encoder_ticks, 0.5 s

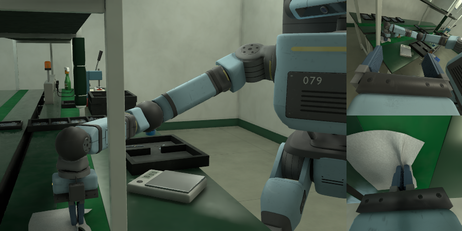R joints 57 39 -49 60 -120 92 -38, 734 -484 13, 0 1 -100, -75 66 0, 4. L joints 54 32 -35 106 -67 54 -28, 577 85 372, 3 -100 -7, -99 -4 15, 94. Torso joints 182. Camera 1306 73 391, -87 -46 -18, -47 88 0
2697,2497,1495,2729,677,3100,1615,4,2665,2411,1647,3258,1287,2660,1729,94,182

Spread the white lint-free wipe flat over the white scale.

2703,2503,1495,2737,681,3110,1618,0,2665,2411,1647,3258,1287,2660,1729,94,182
